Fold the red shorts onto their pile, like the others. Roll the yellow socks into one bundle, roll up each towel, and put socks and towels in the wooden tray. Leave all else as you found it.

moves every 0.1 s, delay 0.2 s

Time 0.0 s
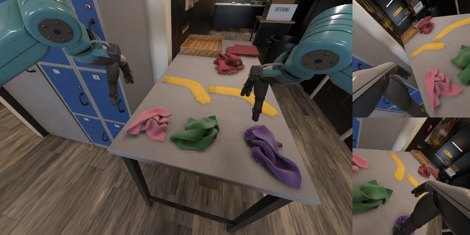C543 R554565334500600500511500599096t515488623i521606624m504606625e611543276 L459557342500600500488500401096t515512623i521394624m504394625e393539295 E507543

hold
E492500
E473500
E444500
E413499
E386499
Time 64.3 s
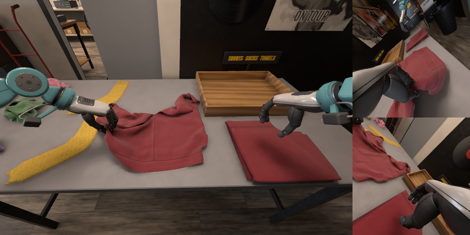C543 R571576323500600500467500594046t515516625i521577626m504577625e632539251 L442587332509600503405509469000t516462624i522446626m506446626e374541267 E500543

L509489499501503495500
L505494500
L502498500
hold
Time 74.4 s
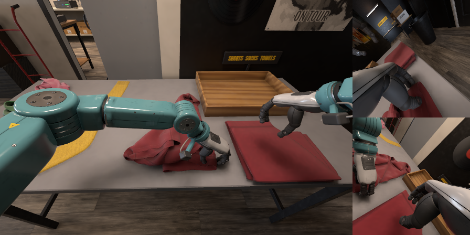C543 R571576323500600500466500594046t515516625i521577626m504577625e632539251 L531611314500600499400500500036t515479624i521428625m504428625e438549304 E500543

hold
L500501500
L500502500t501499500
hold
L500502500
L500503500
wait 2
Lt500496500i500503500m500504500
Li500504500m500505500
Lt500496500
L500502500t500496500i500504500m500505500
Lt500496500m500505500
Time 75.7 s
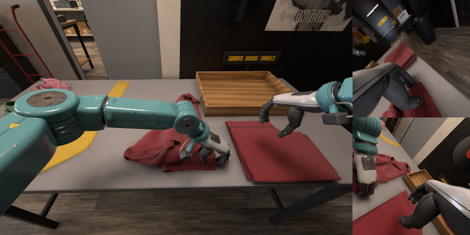C543 R571576323500600500466500594046t515516625i521577626m504577625e632539251 L531611315500600500400500500031t515477624i521431625m504431625e438549304 E500543

Lt500495500i500504500m500505500
Lt501495500i500504500m500505500
Lt501494500m500505500
Lt501494500i500504500m500505500
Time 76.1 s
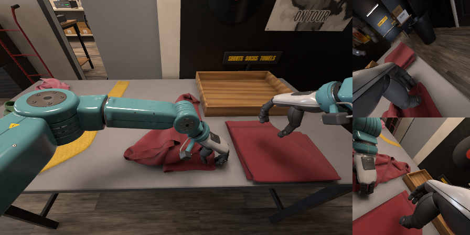C543 R571576323500600500466500594046t515516625i521577626m504577625e632539251 L531611314499600500400499500024t514475625i521435625m504436625e438549304 E500543

Lt500494500i500504501m500505500
Lt500494500m500506500
Lt500493500i500505500m500506500
Lt500492499i500507499m500506499
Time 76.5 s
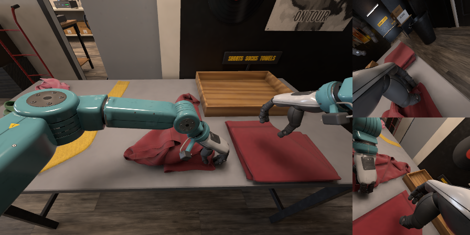C543 R571576323500600500467500594046t515516625i521577626m504577625e632539251 L531611315500600500400500500016t515471625i521439626m504442626e438549304 E500543

Lt501497499i500507499m500507499
Li500506500m500506499
Li500505500m500505500
Li500506499m500504500
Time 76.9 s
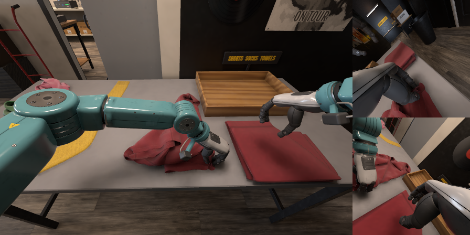C543 R571576323500600500466500594046t515516625i521577626m504577625e632539251 L531611315500600500400500500006t514468625i521446626m504449626e438549304 E500543

Lt501490497i500507497m500503498
Lt502477493i499514494m501507496
Lt504466486i498519490m501510493
Lt504466485i497519490m501511494
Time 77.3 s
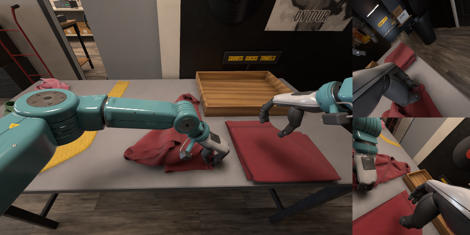C543 R571576323500600500466500594046t515516625i521577626m504577625e632539251 L531611315500600500400500500003t515469625i521451625m504452626e438549304 E500543

hold
hold
Lt504466485i497520490m501512494
hold
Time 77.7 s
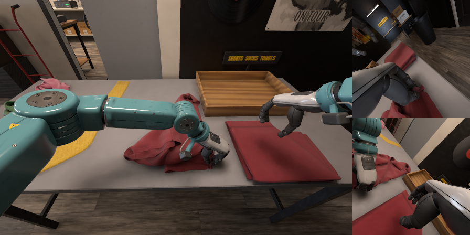C543 R571576323500600500467500594046t515516625i521577626m504577625e632539251 L531611315500600500400500500000t515466624i522451625m503451625e438549304 E500543

L500501500i497521489m501513493
L499496500
L498489500
L497480501
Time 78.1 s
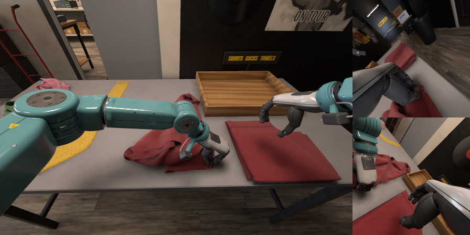C543 R571576323500600500467500594046t515516625i521577626m504577625e632539251 L531611314500600499400500500000t515466624i521452625m507451626e438549304 E500543

L496475501
L494474501t504466484
L491474502500499500500
L488475502500497500500e487482499
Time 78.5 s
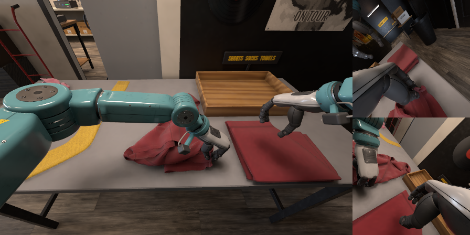C543 R571576323500600500466500594046t515516625i521577626m504577625e632539251 L529602315500600500400500500000t515466624i521451625m504452626e435544304 E500543

L486477502500496500500
L483479501500495500500
L482481502500494500500
L480482502500494500500
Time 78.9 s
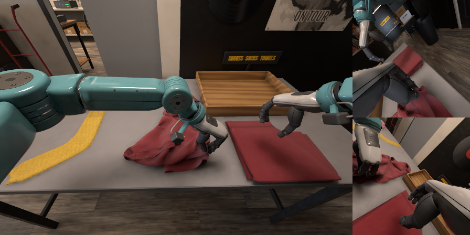C543 R571576323500600500466500594046t515516625i521577626m504577625e632539251 L524592316500600500400500495000t515466624i521452625m504452626e428537303 E500543

L481484501500494500500
L484488501500494500500
L489492501500496501500
L495496501
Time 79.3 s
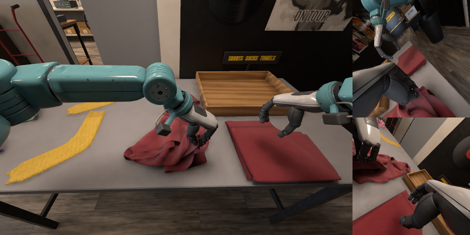C543 R571576323500600500466500594046t515516625i521577626m504577625e632539251 L516585316501600500401501487000t515466624i521452625m504452626e421533301 E500543

hold
hold
hold
hold
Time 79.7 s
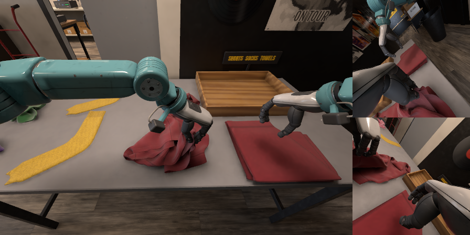C543 R571576323500600500466500594046t515516625i521577626m504577625e632539251 L513583316500600500401500483000t515466624i521452625m504452626e419531301 E500543

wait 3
R499500500t500502500i500499500 L499499500
R494501499500497500500 L495496500500498500500
R488502498500493500500t501508499i500495499m500498500 L490491500500497500500
R481503497500490500500t500503500i500497500 L484487500500496500500e484489493
R476504497500487500500t500504500i500497500 L479484500500494500500
R475505496500486500500t500510498i500493499m500496499 L476484500499493500500
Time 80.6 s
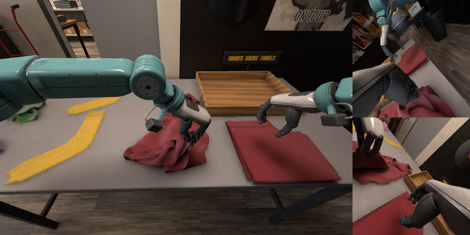C543 R569576323500600500462500592042t515519624i521576625m504577625e631539252 L511581316500600500402500481000t515466624i521452625m504452626e417530300 E500543

R475506497500486500500t500499500i500499500m500498500 L475486500499494500500
R475507497500485500500i500502500 L474489500500494500500
R475507497500485500500 L473490500500494500500
R476508497500486500500 L472492500500494500500
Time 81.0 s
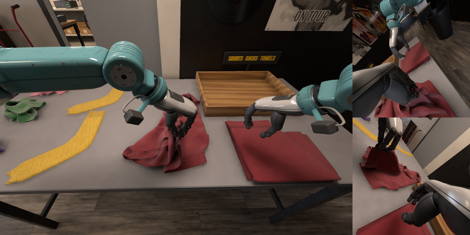C543 R558578321500600500444500583030t515527623i521570625m504573625e629539258 L501575316500600500404500472000t515466624i521452625m504452626e407527295 E500543

R476509497500486501500 L471494500500494501500e477495484
R477509497500486501500 L470496500500494501500
R478510498500486500500 L470497500500494500500
R478511498500485500500 L469500500499494500500
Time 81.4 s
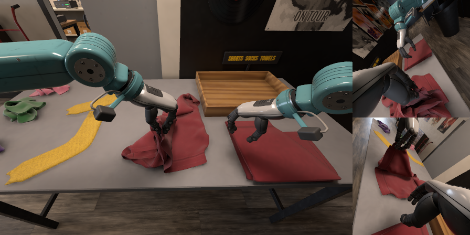C543 R546582320500600500426500567038t515521624i521574625m504573625e625541266 L487571317500600500407500462000t514466624i521452625m504452626e394525287 E500543

R478511498500485500500e489502517 L468502500499494500500
R479512498500486500500 L466505499500494500500
R480514498500486500500 L465507499500494501500e476506475
R481515499500487500500 L465509498500495501500e478506474
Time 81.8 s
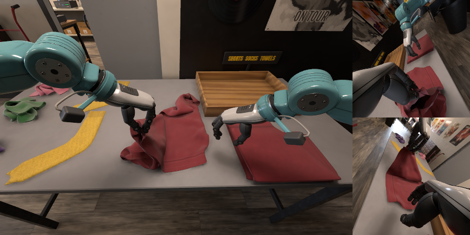C543 R537587319501600500413500549038t515521624i521574625m504573625e620542274 L474571316501600500411500454000t514466624i521452625m504452626e383528278 E500543

R482515499500487500500 L466511498500495500500e480510474
R483515499500488501500 L467513499500495500500e482510474
R484515499500488501500 L468514499500496501500e484510475
R488512499500491500500 L474512498500497501500
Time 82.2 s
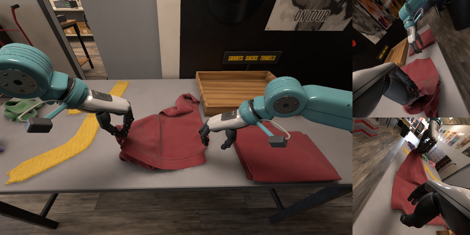C543 R529592318501600500405501533038t515521624i521574625m504573625e616544279 L460575316500600500415501448000t514466624i521452625m504452626e376531269 E500543

R492509500500494500500 L481510499499497501500
R496504500500497500500 L490505500
hold
L500499500500500500500
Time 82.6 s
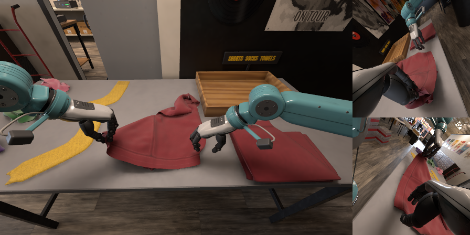C543 R524598318500600500402500519038t515521624i521574625m504573625e611548283 L449581315500600500418500443000t514466624i521452625m504452626e371535259 E500543

hold
hold
hold
R495510499500497500500 L504503500
R489521498500494500500 L507507500
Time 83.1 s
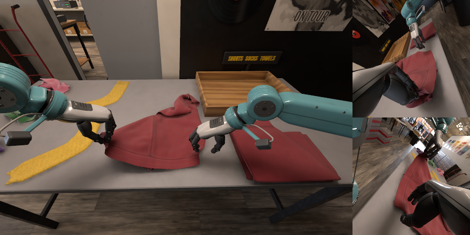C543 R524598318500600500402500518038t515521624i521574625m504573625e611548283 L448581315500600500418500443000t514466624i521452625m504452626e371535260 E500543

R487525499500493500500 L509509500
R488522499500493500500 L508508500
R492514499 L505505499
hold
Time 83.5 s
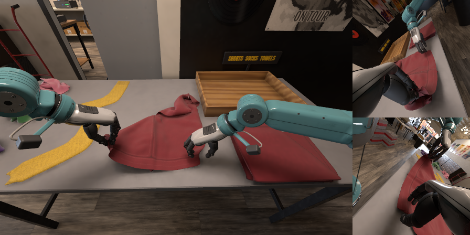C543 R519606318500600500401500510038t515521624i521574625m504573625e608551286 L451584315500600500418499443000t514466624i521452625m504452626e371536262 E500543

hold
L500500500
hold
R500502500
R500504500
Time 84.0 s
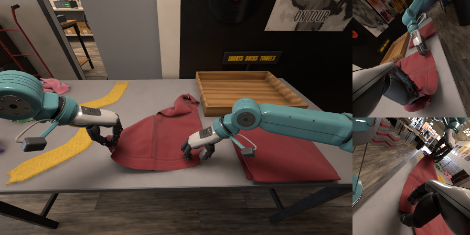C543 R518609317500600500400500508038t515521624i521574625m504573625e606554287 L452584315500600500418500443000t514466624i521452625m504452626e372536263 E500543

R500505500
R500505500
R500505500
R500505500
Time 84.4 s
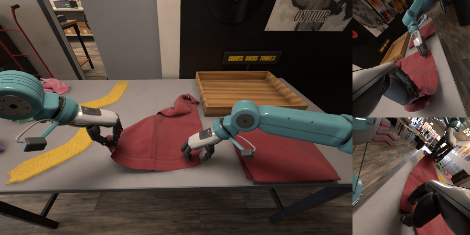C543 R518611317500600500400500508038t515521624i521574625m504573625e606555287 L452584315500600500418500443000t514466624i521452625m504452626e372536263 E500543

R500505500
R501506500
R500500500
Ri500501501m500501501
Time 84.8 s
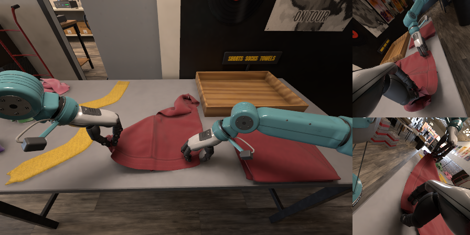C543 R518612318499600500400499508037t515521624i521573625m504572625e606555287 L452584315500600500418500443000t514466624i521452625m504452626e372536263 E500543

Rm500501501
hold
hold
R501501500
hold
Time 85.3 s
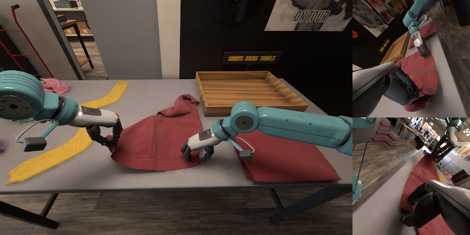C543 R518612318500600500400500508038t515521624i521573626m504573625e606555287 L452584315500600500418500443000t514466624i521452625m504452626e372536263 E500543

hold
R500502500m500501500
R500503500
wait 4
Rt500504500i500495500m500497501
Rt500505500i500494500m500496500
Rt500505500i500494500m500495500
Rt500504500i500493500m500495500
Rt500504500i500494500m500495500
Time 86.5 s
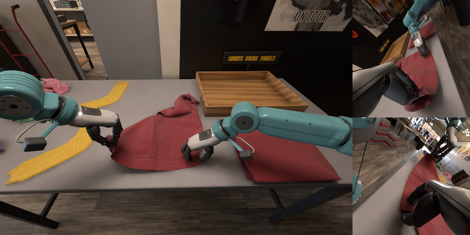C543 R518612318499600500400499508030t515524624i521569626m504570625e606555287 L452584315500600500418500443000t514466624i521452625m504452626e372536263 E500543

Rt500504500i500493499m500495500
Rt500504500i500493499m500495500
Rt500504500i500494500m500495500
R501503499t500504500i500495500m500495500
